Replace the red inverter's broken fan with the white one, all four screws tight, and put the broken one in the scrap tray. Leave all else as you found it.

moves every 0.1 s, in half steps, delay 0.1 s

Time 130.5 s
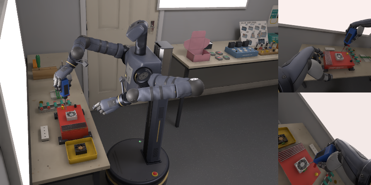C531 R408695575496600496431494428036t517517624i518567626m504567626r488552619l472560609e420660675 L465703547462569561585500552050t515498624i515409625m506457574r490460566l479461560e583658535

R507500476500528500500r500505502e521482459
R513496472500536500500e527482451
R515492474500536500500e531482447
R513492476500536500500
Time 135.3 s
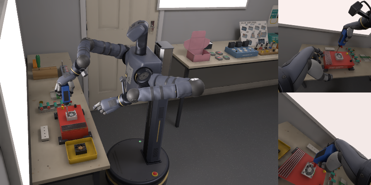C531 R411700566495600498409495460035t517517624i518568626m504568626r488553619l472560609e428658658 L465703548462569561585500552050t515498624i515409625m506457574r490460566l479461560e583659535

R500514500
hold
hold
Rt505541486r500500501
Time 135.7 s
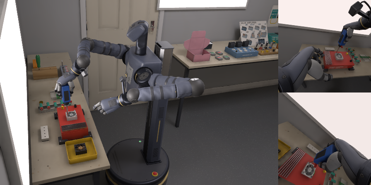C531 R411700566495600498409494459036t514517624i519567626m504568626r488554620l472560609e428658658 L465703548462569561585500552050t515498624i515409625m506457574r490460566l479461560e583659535

R500516500t507541486r500498500
hold
Rt511541486i501474490r501498499
hold
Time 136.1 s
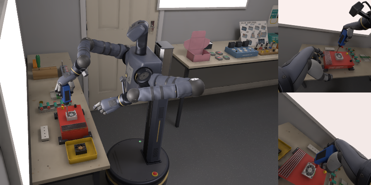C531 R412700566494600497409493458036t510517624i519567626m504570627r487555620l472560609e428658659 L465703548462569561585500552050t515498624i515409625m506457574r490460566l479461560e583659535

Rt513541486i500475490
Rt513541486r501496498
hold
R500508502t514541486m499483494
R500492502
R500482500502498498500t515541485
